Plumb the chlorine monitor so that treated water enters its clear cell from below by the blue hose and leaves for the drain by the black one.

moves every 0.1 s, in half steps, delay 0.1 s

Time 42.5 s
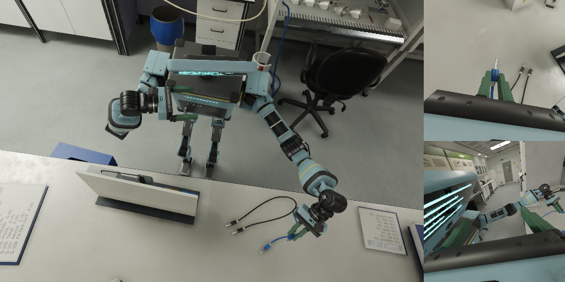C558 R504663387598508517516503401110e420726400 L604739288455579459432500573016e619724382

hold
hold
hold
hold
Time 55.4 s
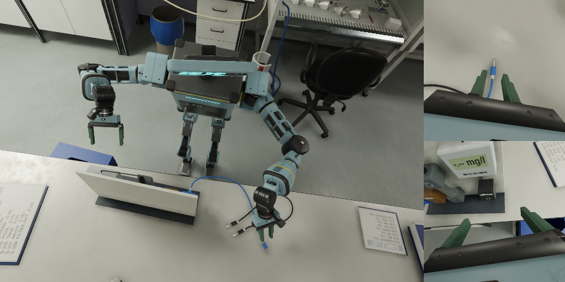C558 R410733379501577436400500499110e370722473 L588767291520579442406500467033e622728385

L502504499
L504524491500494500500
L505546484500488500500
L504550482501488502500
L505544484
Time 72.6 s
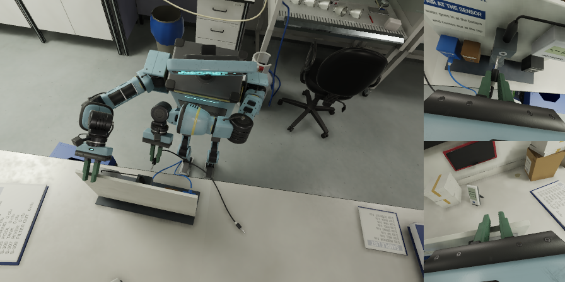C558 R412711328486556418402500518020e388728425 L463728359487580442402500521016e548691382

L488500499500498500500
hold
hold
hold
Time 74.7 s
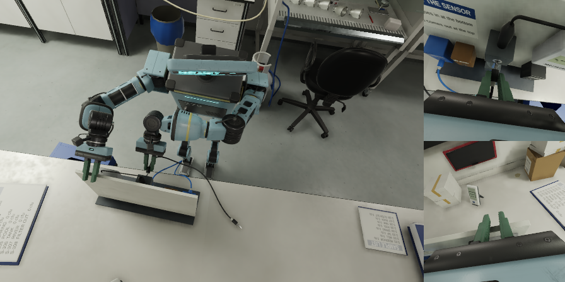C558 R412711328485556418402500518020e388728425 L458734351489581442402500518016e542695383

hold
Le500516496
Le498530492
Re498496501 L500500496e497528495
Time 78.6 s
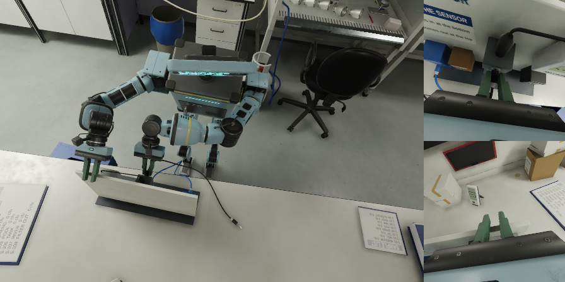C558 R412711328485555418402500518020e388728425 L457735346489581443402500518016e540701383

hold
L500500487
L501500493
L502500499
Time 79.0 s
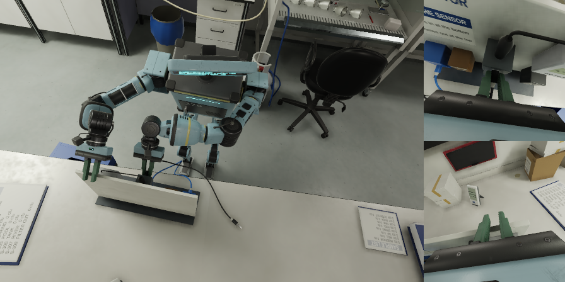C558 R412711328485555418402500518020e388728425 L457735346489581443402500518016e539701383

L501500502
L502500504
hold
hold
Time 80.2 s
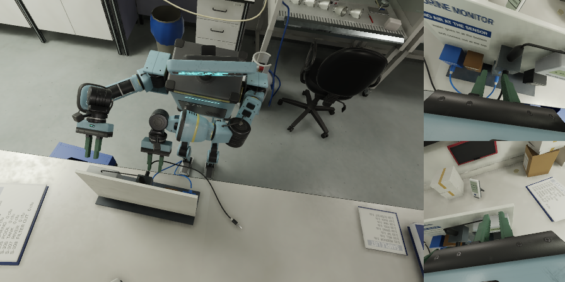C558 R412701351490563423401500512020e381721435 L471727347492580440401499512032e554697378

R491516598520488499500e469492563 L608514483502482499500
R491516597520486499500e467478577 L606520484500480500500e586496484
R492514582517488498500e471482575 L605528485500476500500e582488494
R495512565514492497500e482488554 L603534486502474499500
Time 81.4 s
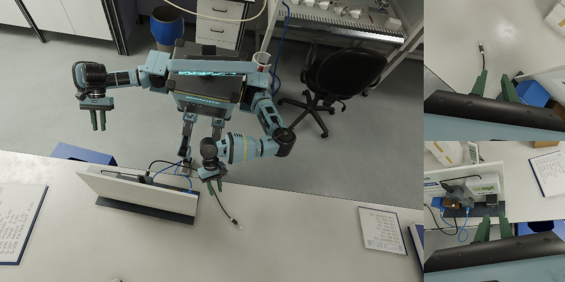C558 R410705379501577436400500499020e373718454 L533748332524580445409500459032e596702375

L561560444500472500500
L560558445500474500500
L552550451500478500500e504522498
L541540461500482500500e499516498
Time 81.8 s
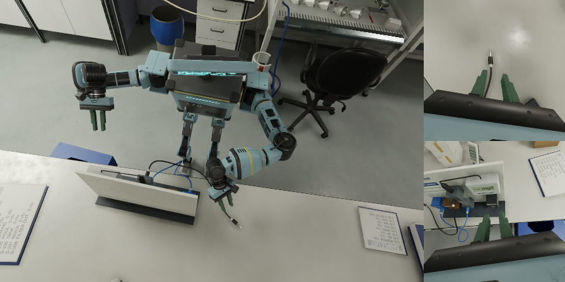C558 R410705379501577436400500499020e373718454 L549763318536580453421500439032e600711374

L522522478497490499500e500508500
Le500502500
L500500500500500500500
hold
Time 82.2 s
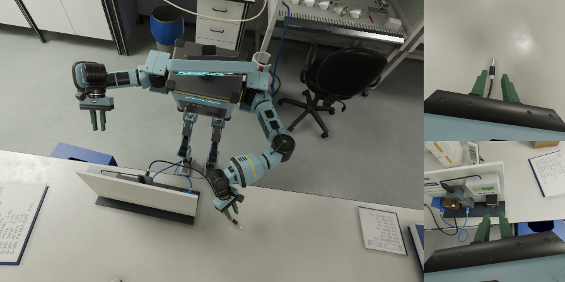C558 R410705379501577436400500499020e373718454 L553767314540580455425500434032e599713374

hold
hold
L504518496500490500500
L509538491500480500500
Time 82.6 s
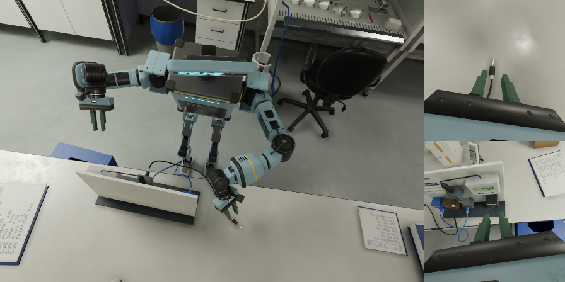C558 R410705379501577436400500499020e373718454 L553767314540580455425500434032e599712374

L512548489500480500500
L514546488500484500500
L514540488
L511532490500498500500
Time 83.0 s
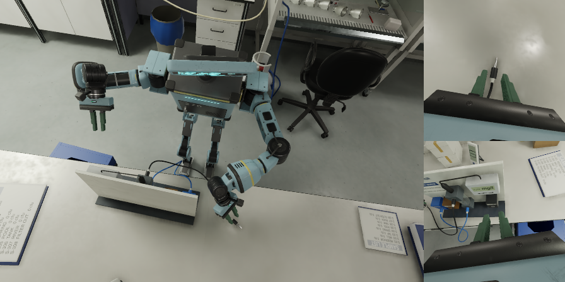C558 R410705379501577436400500499020e373718454 L556778311546580461435500424032e595719373

L506518495
hold
hold
hold
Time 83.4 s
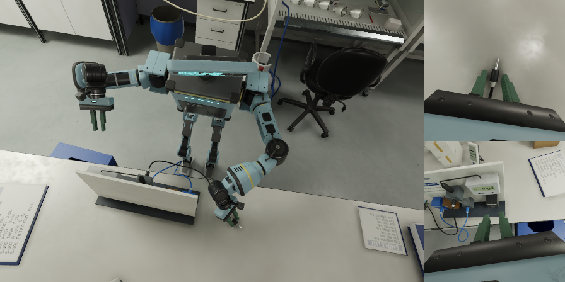C558 R410705379501577436400500499020e373718454 L557781310546580461435500424032e595720373

hold
L500500500500500500468
hold
hold
hold
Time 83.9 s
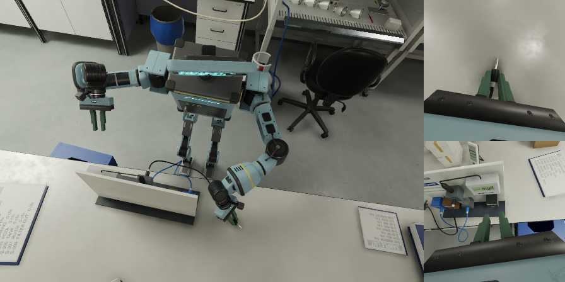C558 R410705379501577436400500499020e373718454 L557781310546580461435500424016e595720373

hold
hold
L500484500
L501456502500502500500
L502434504500510500500
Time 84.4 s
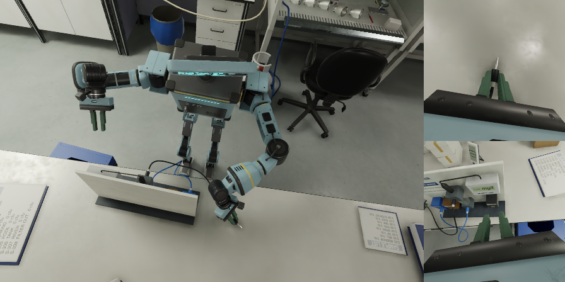C558 R410705379501577436400500499020e373718454 L557776311546580461435500424015e596718373

L504424507500522500500
L505424511500530500500
L505430513500534500500
L505434513500536500500e549464522
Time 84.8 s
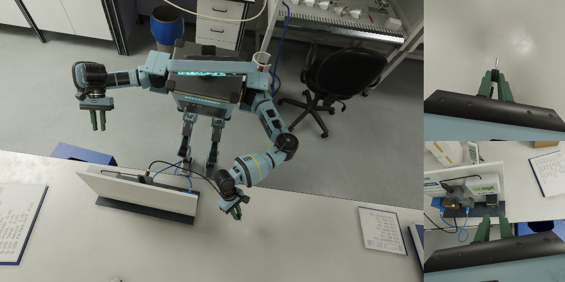C558 R410705379501577436400500499020e373718454 L558762312538580453422500437015e603712375

L504434512500538500500e548462525
L504432512500536500500
L505434513500536500500
L503434514500536500500
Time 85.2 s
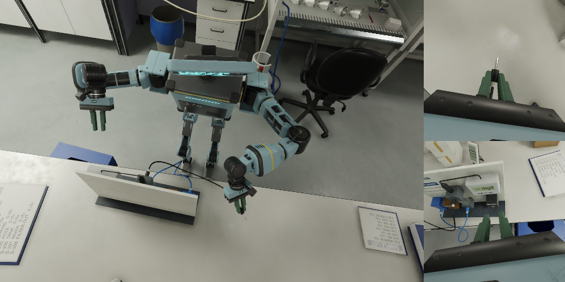C558 R410705379501577436400500499020e373718454 L558745315521580444406500465015e616703382

L503436514500536500500
L502440513500534500500
L504448512500528500500
L502466508500518500500
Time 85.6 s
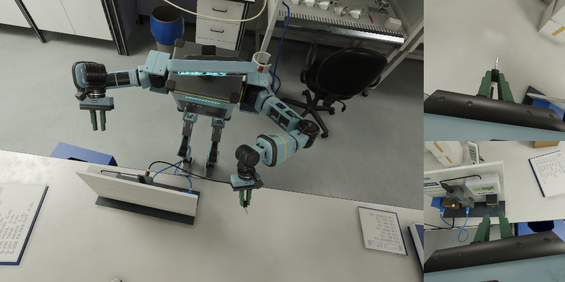C558 R410705379501577436400500499020e373718454 L559734318508580441401500487015e622700386

L501484502500508500500
hold
hold
hold
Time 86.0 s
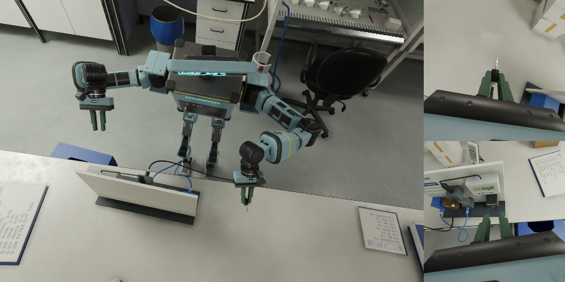C558 R410705379501577436400500499020e373718454 L559730318504580440400500493015e624699388

hold
hold
hold
hold
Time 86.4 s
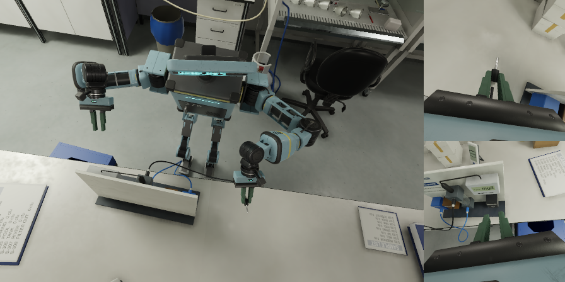C558 R410705379501577436400500499020e373718454 L559730318504580440400500492015e624699388

hold
hold
B499497500
B497492500
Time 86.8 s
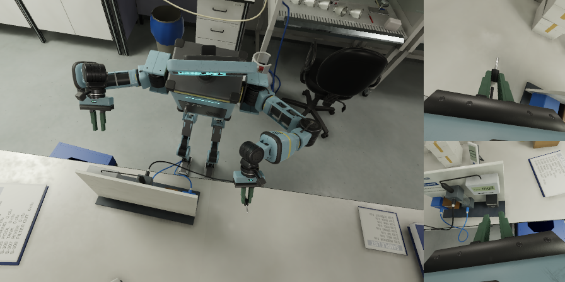C558 R410705379501577436400500499020e373718454 L559730319504580440400500492015e624699388

B494487500
B491482500
B489477500
B488473500
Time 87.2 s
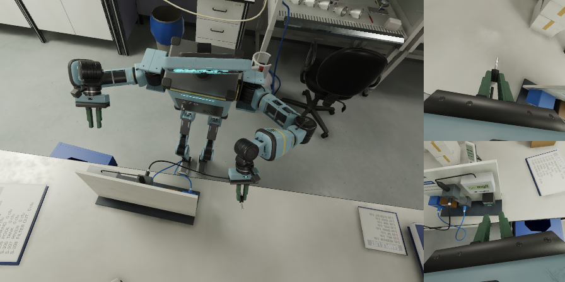C558 R404705383501577436400500499020e368718457 L553730322504580440400500492015e619699391

B487470500
L498500501 B486467500
B485465500
B484465500
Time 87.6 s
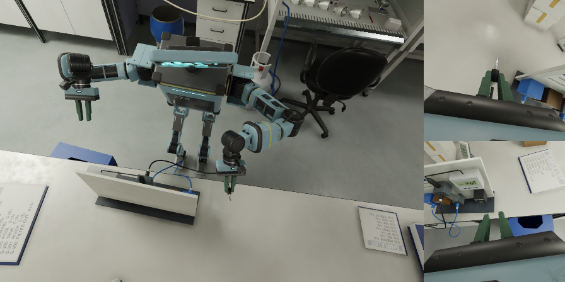C558 R392705391501577436400500499020e356718465 L541730331504580440400500492015e607699399

B484465500
B485465500
B486467500
B486469500
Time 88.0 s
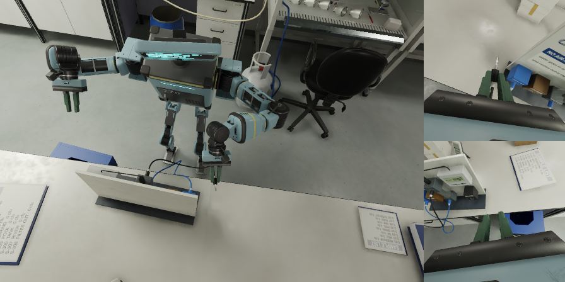C558 R377705401501577436400500499020e342718474 L526730340505580440400500492015e593699408

B487472500
B489476500
B492481500
B494486500
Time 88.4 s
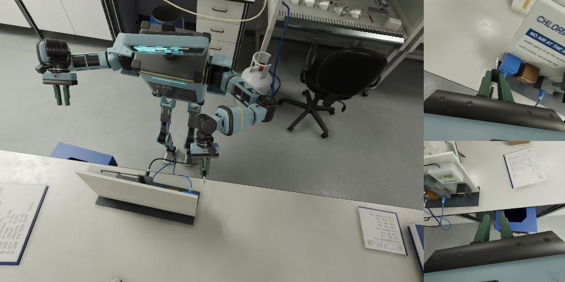C558 R366705408501577436400501499020e331718482 L515730348505580440400500492015e582699416

B496491500
hold
hold
hold
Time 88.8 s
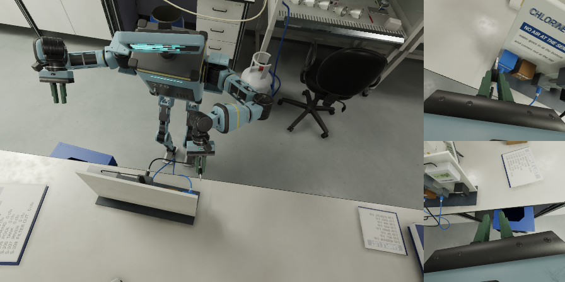C558 R364705410501577436400500499020e327718485 L513730350505580440400500492015e578699418

hold
hold
hold
hold
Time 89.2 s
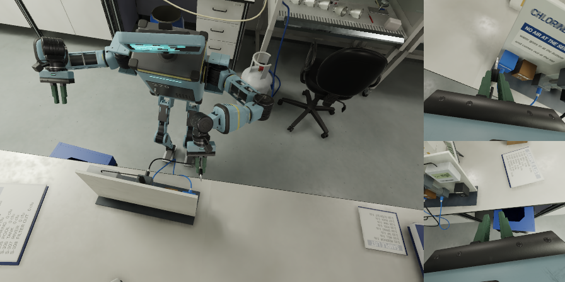C558 R364705410501577436400500499020e327718485 L513730349505580440400500492015e578699418

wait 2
R522516486500502491512
R548532471497502481500
R569542459498504474500
R579548453498504470500
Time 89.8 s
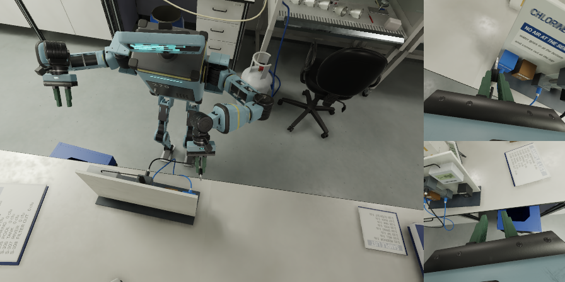C558 R371710406507575435400510501032e328721480 L513730349505580440400500492015e578699418

R583552451497504468500
R581552452495504469500
R583550451495504469500
R583550451497504468500
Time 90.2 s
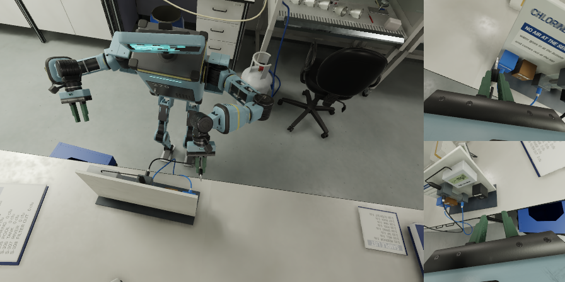C558 R387720396520571433405530503032e331728474 L513730349505580440400500492015e578699418

R583550451497504468500
R581548452495504469500
R581550452495504469500
R581550452497506468500e540556469
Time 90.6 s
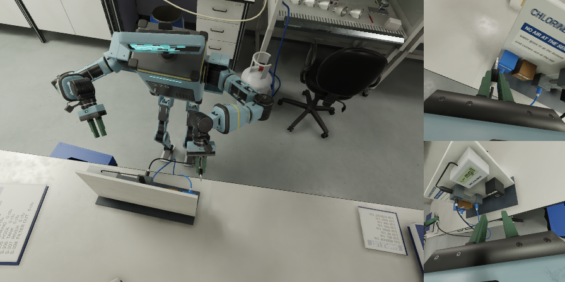C558 R407732384536562430417555506032e340743463 L513730349505580440400500492015e578699418

R580550450497506468500
R580548450495504469500
R578548451495504469500
R576548450496504470500
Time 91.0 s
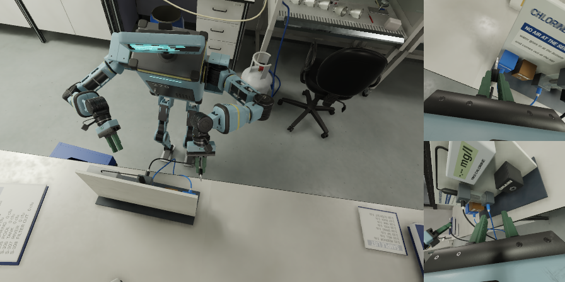C558 R423742374546552428430571507032e348752458 L513730349505580440400500492015e578699418

R572548448497504472500
R568546448497506472500e564552485
R562544446496506475500
R558544446495504478500
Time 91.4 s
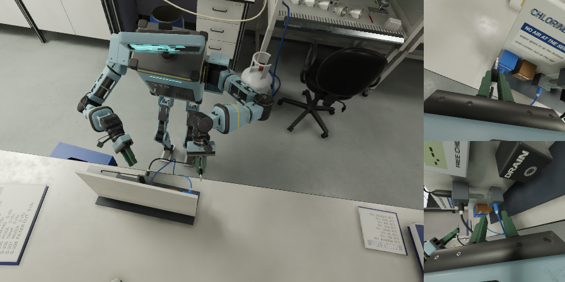C558 R439752363553539425448585508032e363765454 L513730349505580440400500492015e578699418

R549540451497502481500
R539532458499502485500
R521518476498502492500
R505506493498502496500
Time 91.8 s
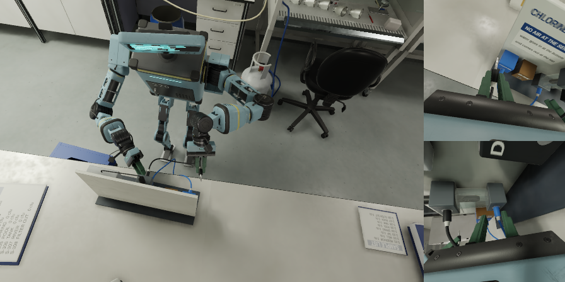C558 R451761353557530423462592507032e376772451 L513730349505580440400500492015e578699418

hold
hold
hold
hold
R514508488501500502500
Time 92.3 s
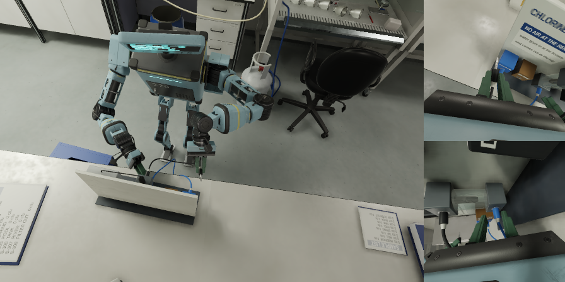C558 R452762352557528423463593507032e377773451 L513730349505580440400500492015e578699418

R529516477
R534516478
R529514486e521496487
R516508492e507494492
